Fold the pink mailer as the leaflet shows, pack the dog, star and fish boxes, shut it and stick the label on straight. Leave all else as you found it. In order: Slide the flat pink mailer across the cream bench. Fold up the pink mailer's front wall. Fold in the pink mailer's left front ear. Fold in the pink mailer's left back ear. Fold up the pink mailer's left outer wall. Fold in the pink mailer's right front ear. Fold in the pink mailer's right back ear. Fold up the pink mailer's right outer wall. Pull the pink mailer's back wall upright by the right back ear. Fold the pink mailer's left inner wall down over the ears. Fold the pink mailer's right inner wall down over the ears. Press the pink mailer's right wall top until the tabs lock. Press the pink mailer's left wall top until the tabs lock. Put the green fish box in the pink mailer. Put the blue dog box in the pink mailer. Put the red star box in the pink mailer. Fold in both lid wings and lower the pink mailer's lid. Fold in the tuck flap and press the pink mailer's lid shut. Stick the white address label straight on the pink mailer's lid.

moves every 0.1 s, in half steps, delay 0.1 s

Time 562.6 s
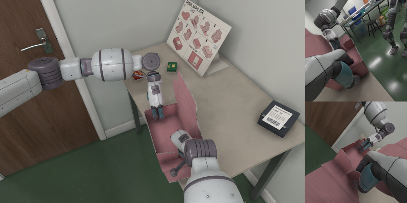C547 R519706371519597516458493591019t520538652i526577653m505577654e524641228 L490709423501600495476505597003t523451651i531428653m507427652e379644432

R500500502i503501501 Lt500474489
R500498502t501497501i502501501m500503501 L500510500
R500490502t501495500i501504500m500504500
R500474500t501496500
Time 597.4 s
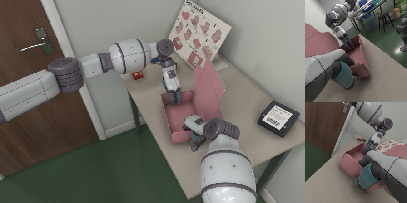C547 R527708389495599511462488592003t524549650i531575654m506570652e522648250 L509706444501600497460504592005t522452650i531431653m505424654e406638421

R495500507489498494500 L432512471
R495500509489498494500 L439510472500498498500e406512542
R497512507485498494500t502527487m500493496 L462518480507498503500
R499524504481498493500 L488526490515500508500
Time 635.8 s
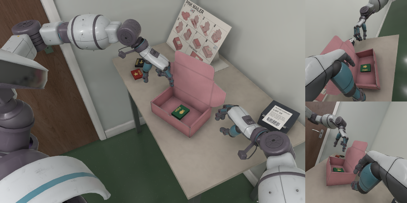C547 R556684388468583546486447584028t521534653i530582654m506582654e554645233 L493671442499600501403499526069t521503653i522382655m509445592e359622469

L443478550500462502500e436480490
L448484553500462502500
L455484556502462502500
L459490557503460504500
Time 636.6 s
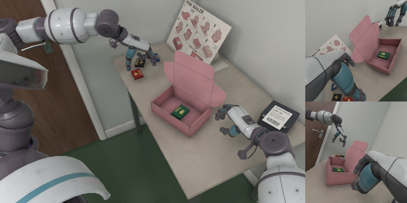C547 R556684388468583546486448584028t521534653i530582654m506582654e554645233 L474666465496600501404496471069t521503653i522382655m509445592e337617465

L489512567502462502500e500498500
L495518568500460502500e507504503
L501518569500460500500
L504524570502462500500
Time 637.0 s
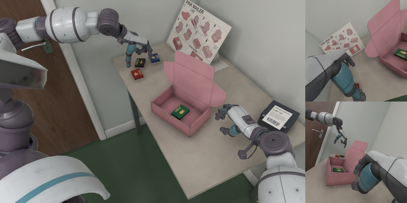C547 R556684388468583546485448584028t521534653i530582654m506582654e554645233 L472668479495600499417495445069t521503653i522382655m509445592e336616465

L510526573502462500500
L514532573500462500500
L520534574500460500500
L523536575502460500500e555506511
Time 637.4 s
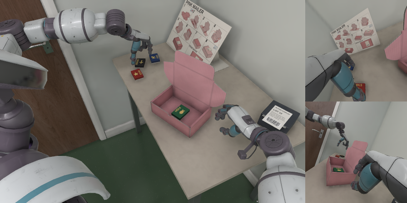C547 R556684388468583546485448584028t521534653i530582654m506582654e554645233 L474674494496600497435495424069t521503653i522382655m509445592e342618467

L527536575502462500500
L528538572502462500500
L528540572502462500500
L531540574504460499500
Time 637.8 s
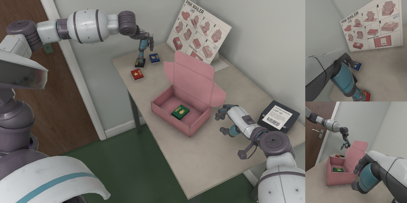C547 R556684388468583546485448584028t521534653i530582654m506582654e554645233 L480681509497600496459495409069t521503653i522382655m509445592e353621469

L531540574504460499500
L528540570504462499500e573514502
L526538569504462499500
L521536567506462499500
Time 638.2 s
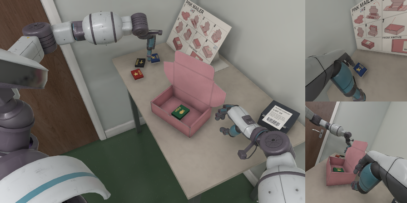C547 R556684388468583546485448584028t521534653i530582654m506582654e554645233 L485689525498600496486496401069t521503653i522382655m509445592e368625469

L517536566506462499500
L509534565506460499500
L504528558504464499500
L500518535504476499500
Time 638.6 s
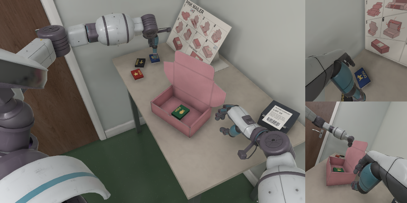C547 R556684388468583546485448584028t521534653i530582654m506582654e554645233 L488696539500600498514498401069t521503653i522382655m509445592e382629468

L500508512
hold
hold
L502520500t500499500i500501500e504502499
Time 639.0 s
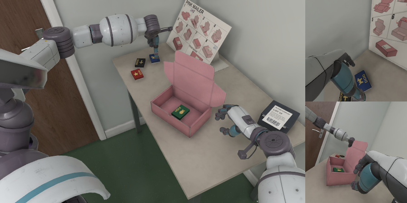C547 R556684388468583546485448584028t521534653i530582654m506582654e554645233 L488698542500600500521500402069t521503653i522382655m509445592e387630467

L503540504t500496500i500505500e508512497
L502550502e512518496
L500546502t500496500i500504500e510518496
L500536500
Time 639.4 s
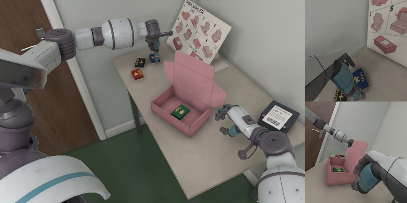C547 R556684388468583546485448584028t521534653i530582654m506582654e554645233 L488705542500600500521500402063t521499653i522386655m509445592e389632467

L498528498t500494500i500506500m500500498
L500516500t500501500i499500500m500500501
Lt500500499i500499500
Lt500502500
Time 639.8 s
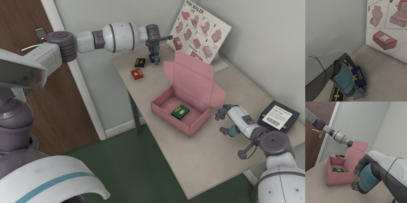C547 R556684388468583546485448584028t521534653i530582654m506582654e554645233 L488710542500600500521500402059t521496654i521389655m509445592e390635466

Lt500499500i500501500
Lt500495500i500504500
hold
Lt500495500i500504500
Lt500495500i500504500
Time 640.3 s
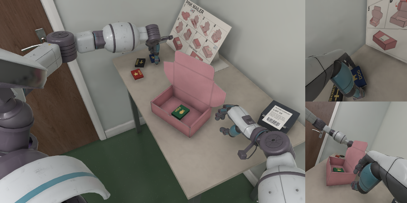C547 R556684388468583546485448584028t521534653i530582654m506582654e554645233 L488710542500600500521500402055t522494653i521391655m509445593e390635466

Lt500495500i500504500
Lt500496500i500504500
Lt500496500i500504500
Lt499500500i500499500
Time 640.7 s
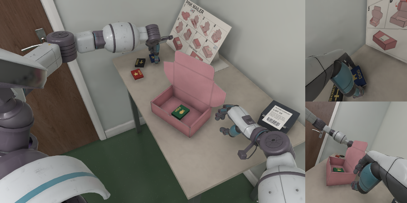C547 R556684388468583546485448584028t521534653i530582654m506582654e554645233 L488710542500600500521500402048t522488653i521395655m509445593e390635466

Lt500496500i500504500m500500499
Lt501491500i501508500m500501496
Lt501488500i501512500
L500498500m500500496
L500488500t500488499i501512499m500500496
L500474500m500500496
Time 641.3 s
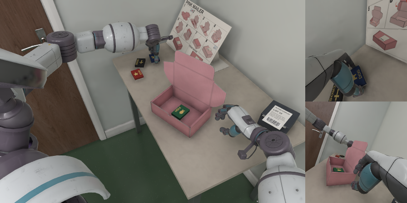C547 R556684388468583546485448584028t521534653i530582654m506582654e554645233 L488710542500600500521500402045t522487653i521397655m509446589e390635466

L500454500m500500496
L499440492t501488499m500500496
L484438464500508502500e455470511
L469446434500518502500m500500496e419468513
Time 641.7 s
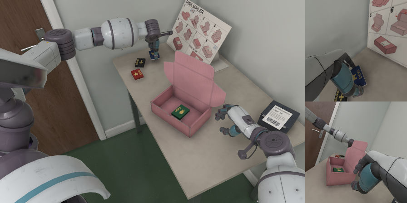C547 R556684388468583546485448584028t521534653i530582654m506582654e554645233 L488702541500600500521500402045t521487653i522397654m509446584e388632467

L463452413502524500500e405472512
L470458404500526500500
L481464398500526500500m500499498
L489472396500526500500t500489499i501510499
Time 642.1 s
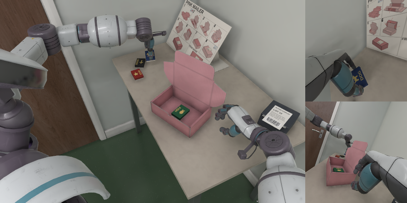C547 R556684388468583546485447584028t521534653i530582654m506582654e554645233 L482691526500600502506502400035t522480653i522404654m509446581e370626469

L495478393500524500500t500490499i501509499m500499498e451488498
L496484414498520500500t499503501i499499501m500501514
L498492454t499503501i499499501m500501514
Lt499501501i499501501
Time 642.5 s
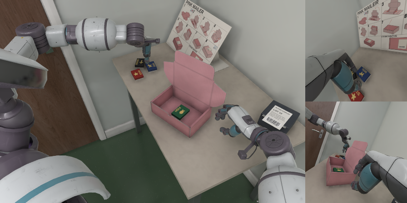C547 R556684388468583546485447584028t521534653i530582654m506582654e554645233 L480686505501600504490504401020t522470652i523414653m509445581e360624469

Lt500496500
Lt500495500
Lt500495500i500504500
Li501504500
